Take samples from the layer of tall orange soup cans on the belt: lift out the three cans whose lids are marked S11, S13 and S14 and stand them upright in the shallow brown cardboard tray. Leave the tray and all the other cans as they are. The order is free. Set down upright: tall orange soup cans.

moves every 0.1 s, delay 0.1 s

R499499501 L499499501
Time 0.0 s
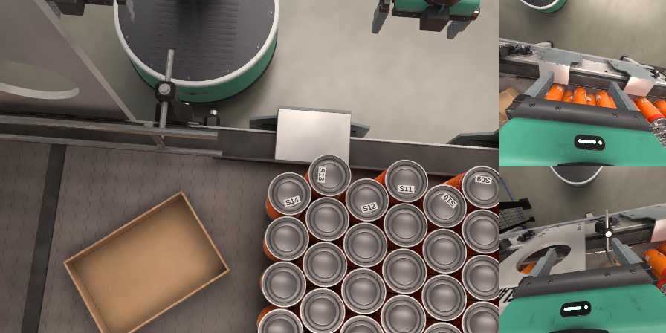C578 R432706353500600501600500492110e342663377 L561704346500600501600500492110e600644431

hold
L502499501499499500500
L506500501498498500500
L511502501497497499500
L516503501495496499500e505508509
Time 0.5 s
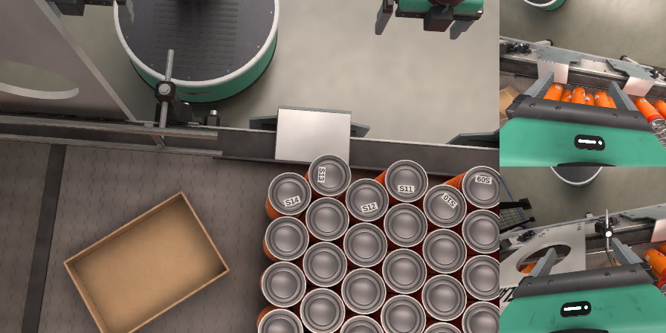C578 R432706353500600501600500492110e342663377 L563704346500600499600500494110e601645432

L519505500494495500500e507511512
L521507499493495500500e508516512
L523510498493494499500e509521512
L523512497492494499500e509525512
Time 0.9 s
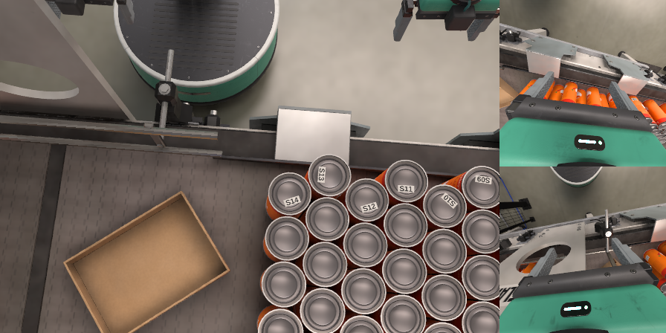C578 R432706353500600501600500492110e342663377 L572707345501600490600499501110e604651437

L521515495492494500500e509528512
L518517494491494500500e508531510
L514519491490495500500
L509520487490496500500
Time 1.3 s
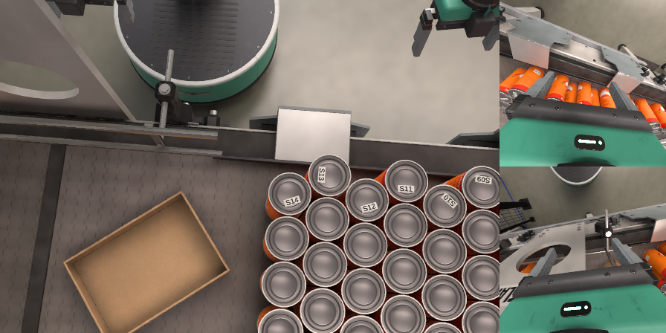C578 R432706353500600501600500492110e342663377 L581714342502598478600500510110e608665442

L503522483490497500500e504537498
L496521480490498500500e501543493
L487518476490500500500e499546486
L481516473489501500500e495543480
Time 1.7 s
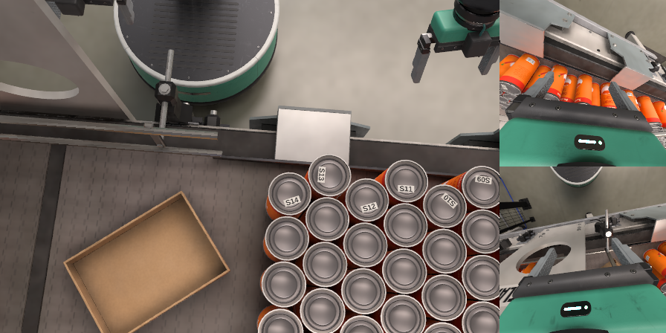C578 R432706353500600501600500491110e342663377 L580725332502593463599503513110e609684440

L474510469488502500500e493539477
L469507467489504500500e491535474
L465501466489505499500e488531469
L462497467489505499500e487525469
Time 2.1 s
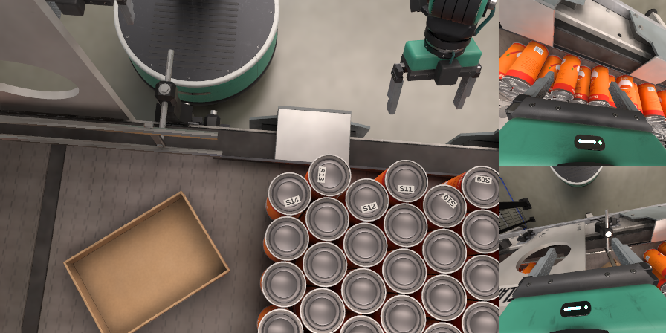C578 R432706353500600501600500492110e342663377 L570728319500586450600505508110e607696433

L459493469489505499500e487520470
L460489472489505498500e486514469
L461487475489505498500e486512471
R499499502 L464486478490505498500e487509474
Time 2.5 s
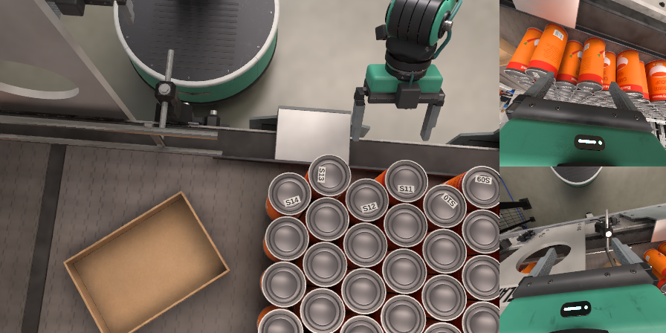C578 R432706353500600501600500492110e342663377 L551725305497576436600503499110e600705417

L467486482492505498500e488506477
L472487486493504499500e489503480
L478489490495503499500e491502484
L485492494496502499500e493502488
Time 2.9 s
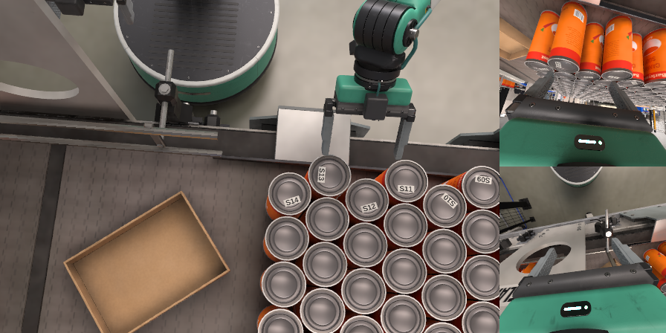C578 R432706353500600501600500492110e342663377 L540720298495570429600501493110e596706409

L491494497e496501493
L496497500499501500500
hold
hold
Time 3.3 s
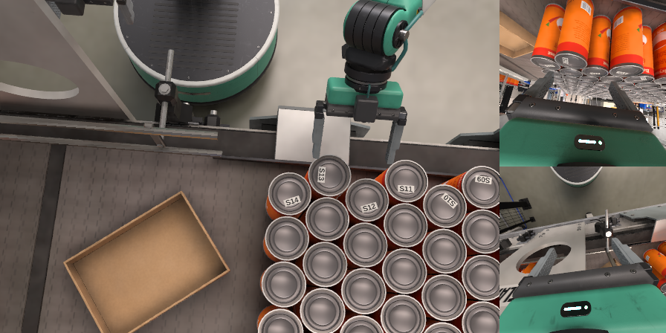C578 R432706353500600501600500491110e342663377 L537719297494568427600500491110e595706408

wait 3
L499498502
L498497502
hold
hold
L498499501500500500478
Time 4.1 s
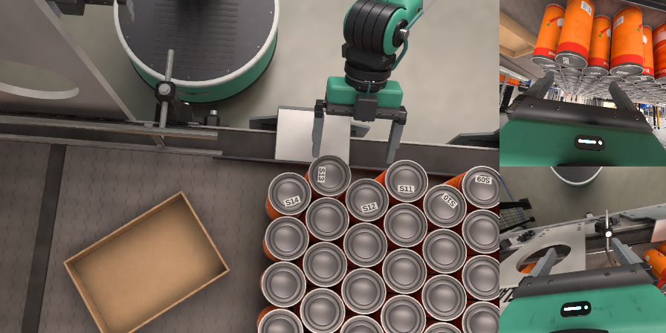C578 R432706353500600501600500492110e342663377 L537719297494568427600500491110e595706408

L491500496
L483501491
L482504491
L486507494
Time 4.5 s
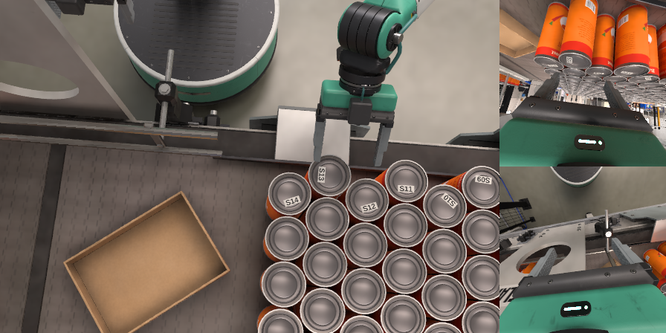C578 R432706353500600501600500492110e342663377 L534719295493568427600500491088e593708404

L493504498
L497500500
hold
L499499501
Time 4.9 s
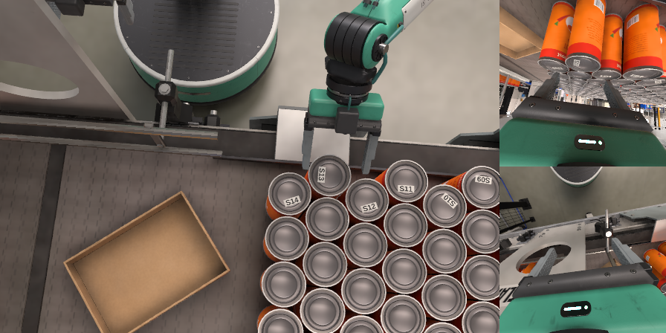C578 R432706353500600501600500492110e343663377 L531722293494569427600500492088e590710402

L499501502
L499511503
L498522505
L498528504
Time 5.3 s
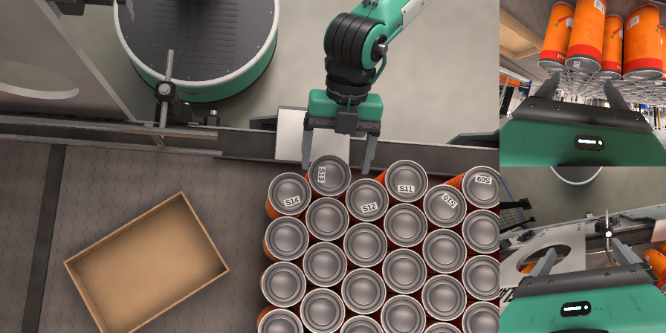C578 R432706353500600501600500492110e342663377 L531725293494569427600500491088e591712403

L499528501
L499523498
L498517496
L498509498
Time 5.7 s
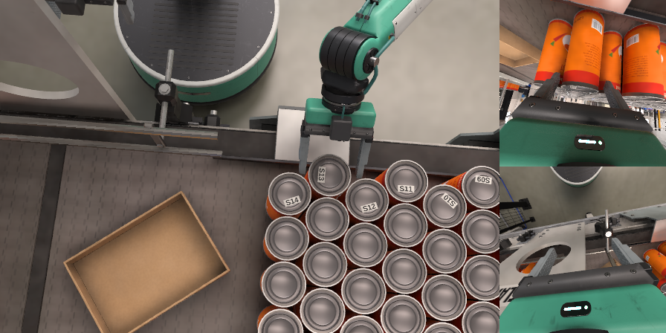C578 R432706353500600501600500492110e342663377 L530735293494568427600500491088e591715405

hold
hold
L500498501500500500460
L500498501500500500460
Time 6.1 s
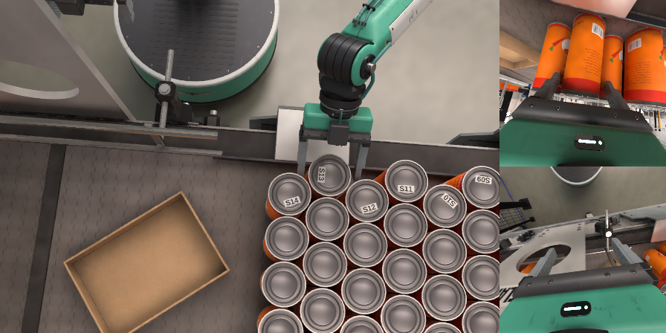C578 R432706353500600501600500492110e343663377 L530738292494568427600500491088e590716404

L499498501500500500460
L499499501500500500490
L499499501500500500490
L499499501500500500490
hold
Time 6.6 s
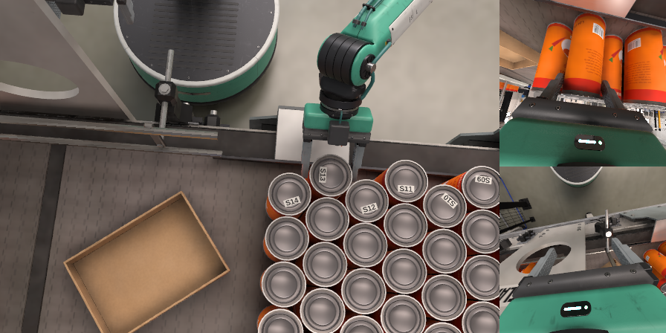C578 R432706353500600501600500492110e343663377 L530738292494568427600500491074e590716404

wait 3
L499488502
L499475502
L499457503
L499446505
L499440506498501500500e500482490
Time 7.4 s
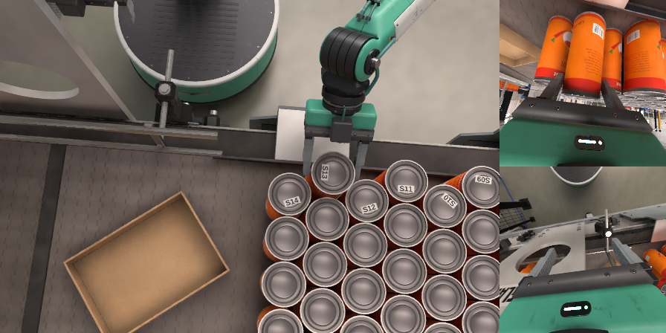C578 R432706353500600501600500492110e342663377 L530727293494570428600500491074e590711402

L499439505498502500500e499479488
L499440504498502500500
L497441502498502500500
L487447497499502501500
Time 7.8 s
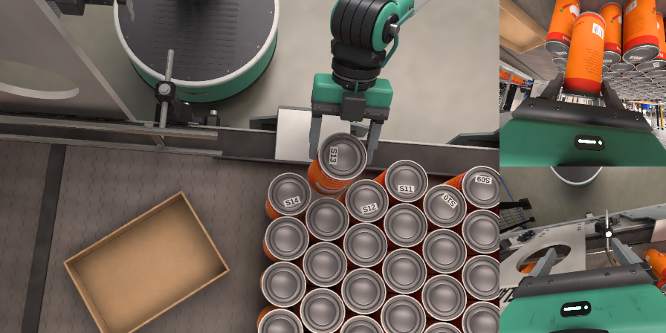C578 R432706353500600501600500492110e342663377 L531706294493569428599500489074e590705398

L476455491499503501500
L461470484499503500500
L453485479498503500500
L448496477499503500500
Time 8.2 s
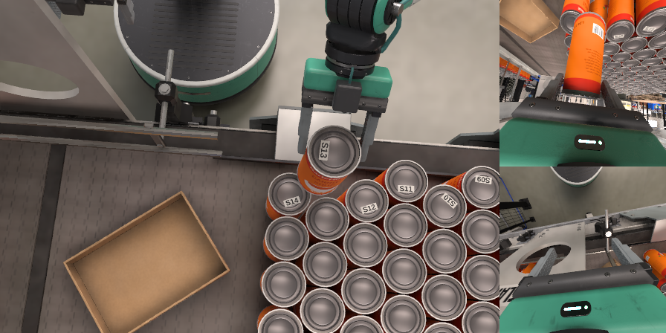C578 R432706353500600501600500492110e342663377 L522688290490569429599500486074e581699386

L449503477499503500500e464499470
L450507477499503500500
L451508477499503500500
L450509476499503500500
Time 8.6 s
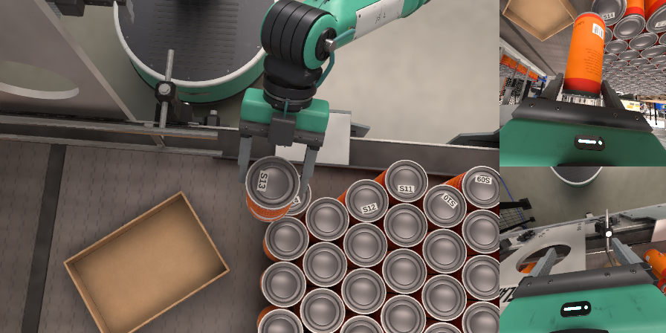C578 R432706353500600501600500492110e343663377 L501690279487569429598500482074e566699373

L450510475499503500500
L451511474499503501500
L452511474500503501500
L454511474500503500500
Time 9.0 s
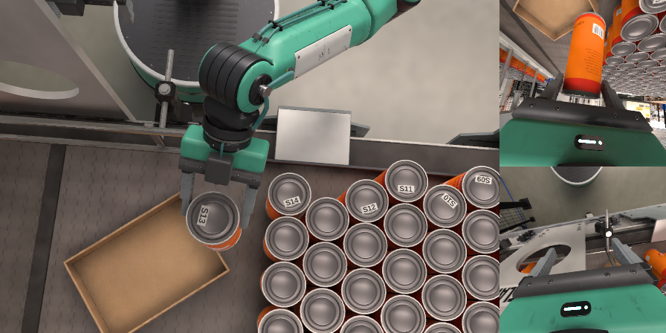C578 R432706353500600501600500491110e343663377 L480695267483569429597500477074e548700364

L454511473499503500500
L455512472499503500500
L456514472499503500500e450490489
L458516471499503500500
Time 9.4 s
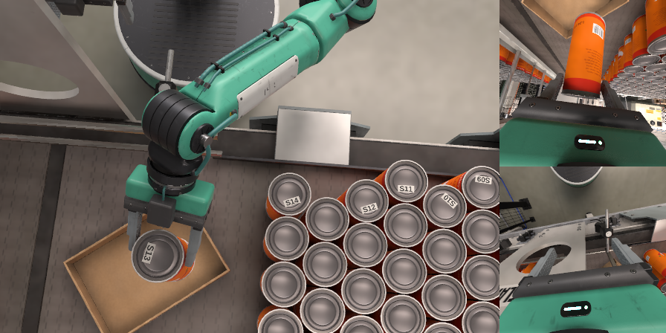C578 R432706353500600501600500492110e343663377 L461702255480569430596500473074e529698358

L460518473499502500500
L467525479499502500500
L476529486499502500500
L489530493
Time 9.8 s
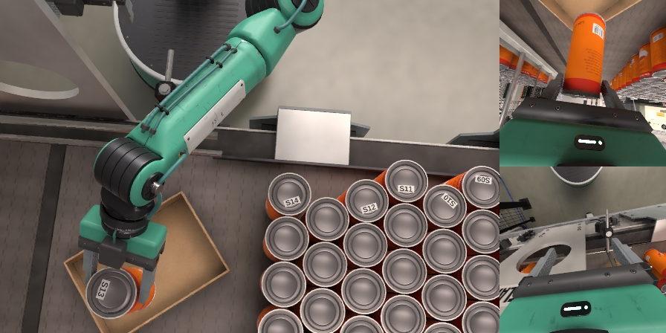C578 R431706353500600501600500492110e343663377 L443711242478569431595500469074e508695355

L498526499
L503515502
hold
hold
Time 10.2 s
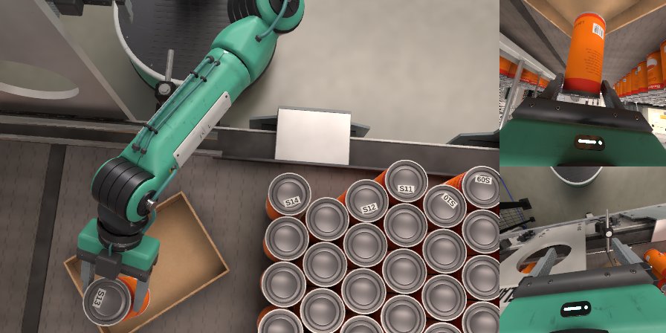C578 R431706353500600501600500492110e342663377 L441723240477569431595500469074e503698356

hold
hold
L501497503
L501504503
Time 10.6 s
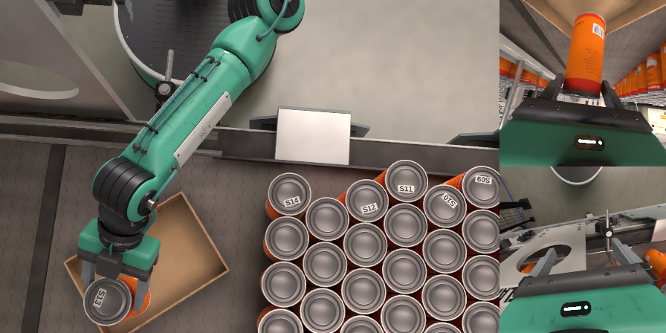C578 R431706353500600501600500492110e342663377 L440722240477569431595500469074e503698356

L501516503
L501525502
L500527502
L500521503
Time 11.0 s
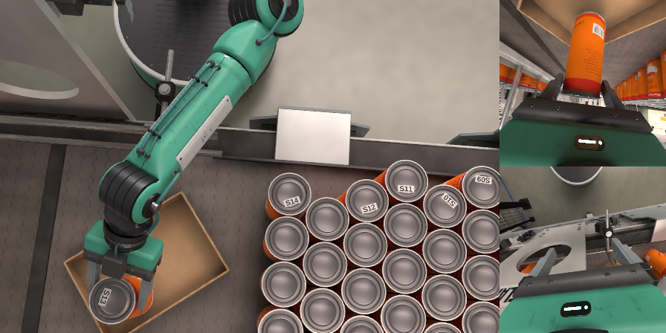C578 R431706353500600501600500492110e342663377 L441731240477569431595500469074e502702357

L501514504
L501506503
hold
hold
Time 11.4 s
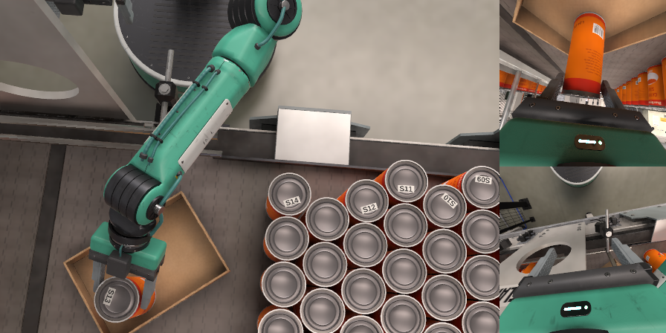C578 R431706353500600501600500492110e343663377 L440737240477568430595500469074e502706358

hold
L501501502500501500517
hold
hold
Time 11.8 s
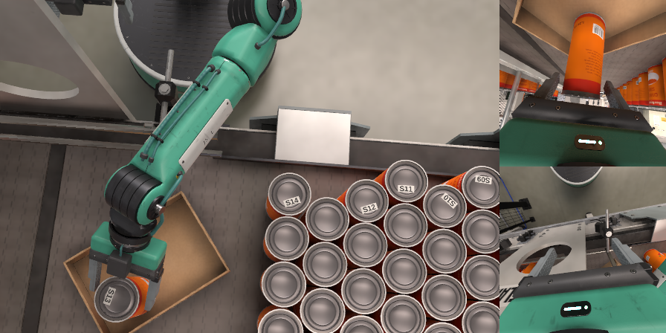C578 R431706353500600501600500492110e343663377 L441737240476568431595500468091e502706358

L500499502
hold
hold
L501499502
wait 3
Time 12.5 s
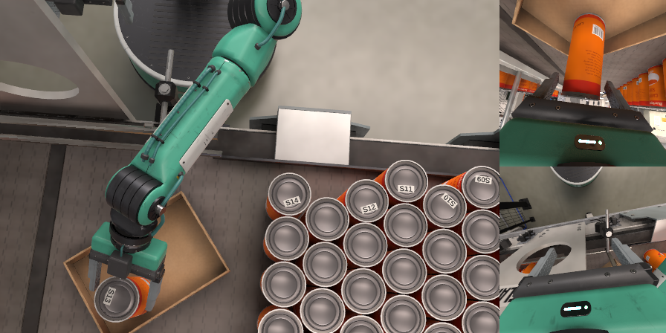C578 R431706353500600501600500492110e343663377 L441737240476568431595500468091e502706358

hold
L502499502
hold
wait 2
L500486502
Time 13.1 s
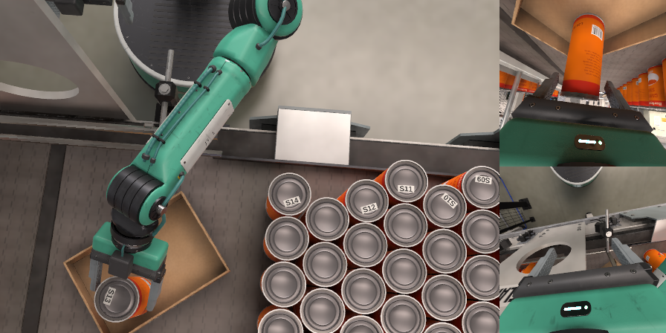C578 R431706353500600501600500492110e343663377 L441737240476568431595500468091e502706358

L501472503500499500500e499484496
L502461503
L506458505501498500500
L518465511503496499500
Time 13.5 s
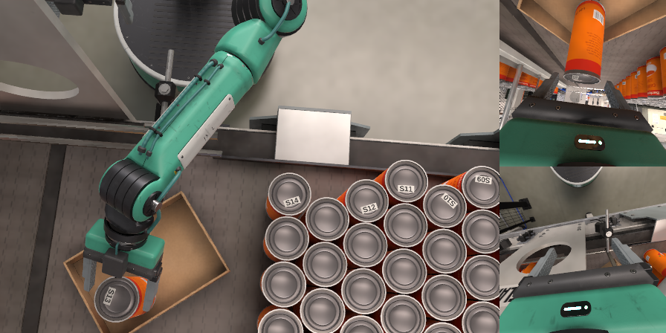C578 R431706353500600501600500492110e343663377 L441726241477568431595500469091e504702357

L531475518504493499500
L542487524504491499500
L547494527505490499500e541506503
L548499528506489499500
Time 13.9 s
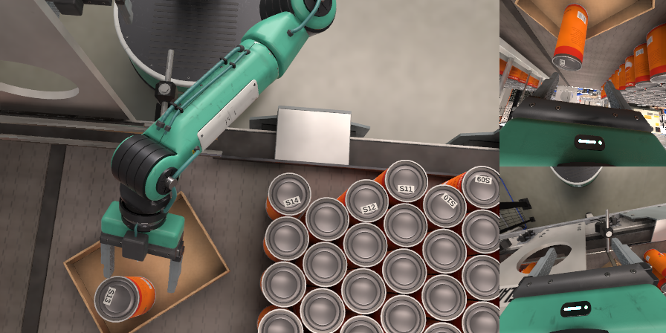C578 R431706353500600501600500491110e342663377 L455717248486572432598500479091e516700356

L548499528507488499503
L548501529507487500500
L548502529507487500500
L548502529507487500500
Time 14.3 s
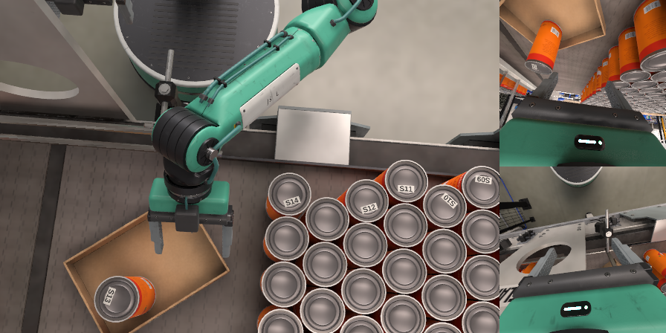C578 R431706353500600501600500492110e342663377 L475717260498578438600500497094e533703359

L547501529507488500500e530502510
L547502529507488500500e531501512
L547502529507488501500
L546505529506489501500
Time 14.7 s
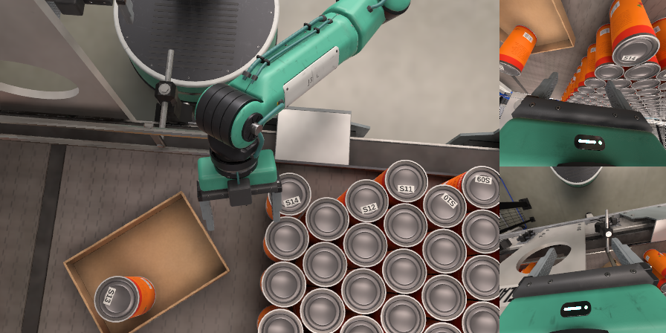C578 R432706353500600501600500492110e343663377 L495718272508584446599500515094e547705365

L543509527505491501500
L534511521504493501500
L523512515503495500500
L511508508
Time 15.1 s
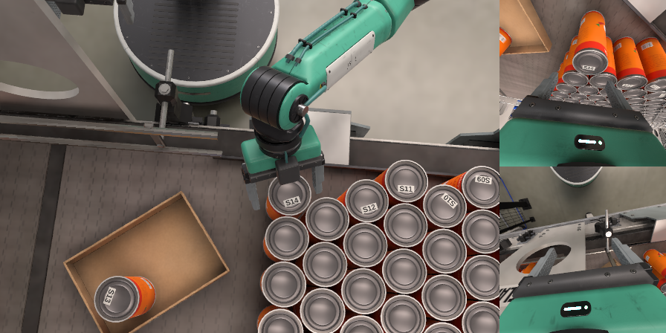C578 R432706353500600501600500492110e342663377 L512721281512587453596501526094e560708372

hold
hold
hold
hold
hold
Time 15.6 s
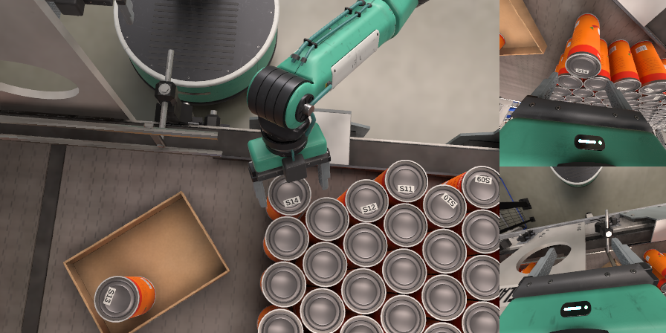C578 R432706353500600501600500492110e343663377 L513723282514588454596500528094e562709373

L499499501
L498499500
hold
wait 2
L500508501
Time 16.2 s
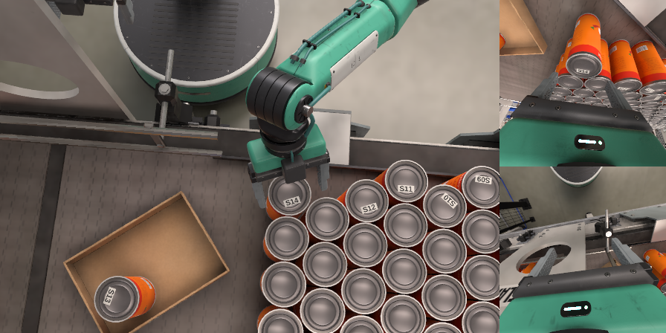C578 R432706353500600501600500492110e343663377 L513723282514588454596500527094e562709373

L501519501
L501529501
L500532501e501512505
L499527501
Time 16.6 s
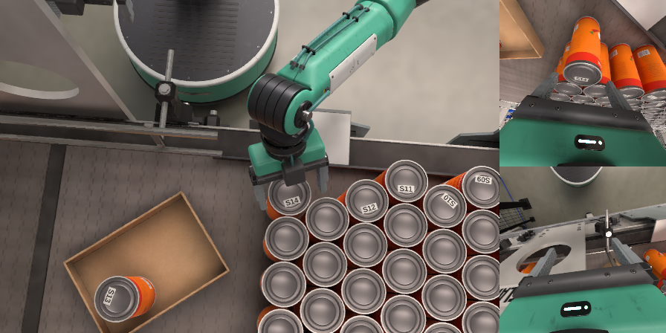C578 R432706353500600501600500492110e343663377 L514731282514588454596500527094e562713375

L499519501
L499509502
hold
L500498501
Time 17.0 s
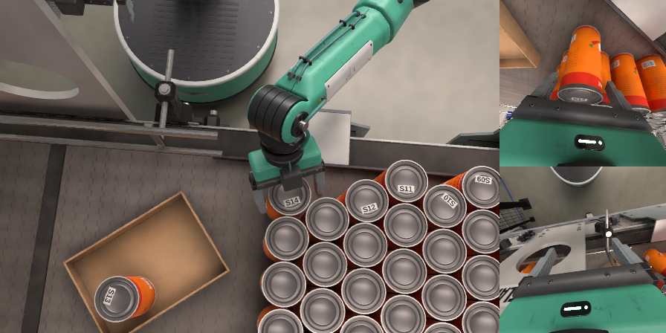C578 R432706353500600501600500491110e343663377 L513740282514588454596500528094e563716377

L500499501500500500460
L499499501500500500460
L499499501500500500460
L499499501500500500490
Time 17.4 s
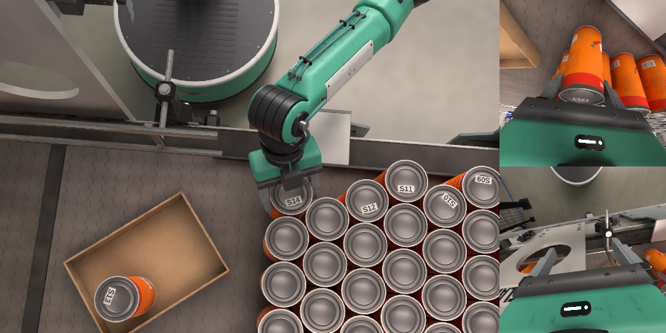C578 R432706353500600501600500492110e343663377 L514740282514588454596500528074e563716377

L499499501500500500490
L499499501500500500490
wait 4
L499488503
L498476505
L497461506
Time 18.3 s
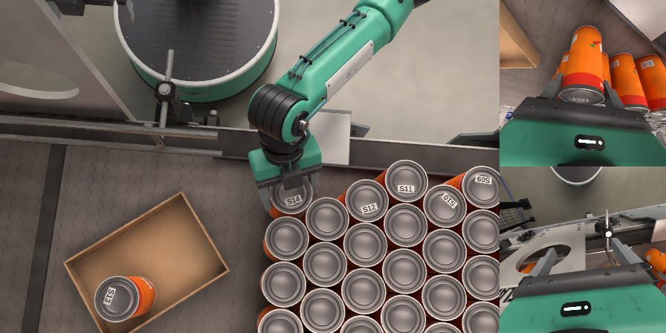C578 R432706353500600501600500492110e343663377 L513738282513588454596500527075e563716377

L493455507499501500500
L479461502499505500500
L463474497500508500500e477488482
L450486492500511500500e471491481
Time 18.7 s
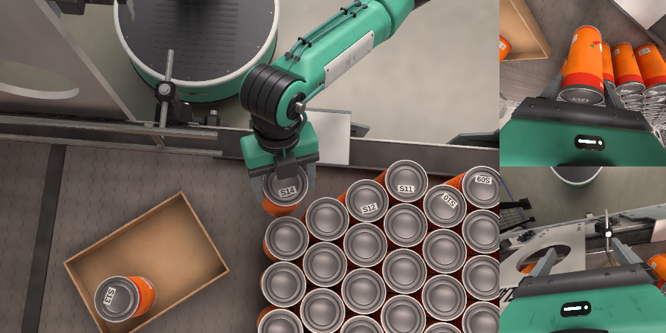C578 R432706353500600501600500492110e343663377 L508723283511588453597500523075e561710373

L445492490499513500500e467494481
L443495489499515500500e464496482
L444496488499516500500e462495483
L445495485499516500500e460493484
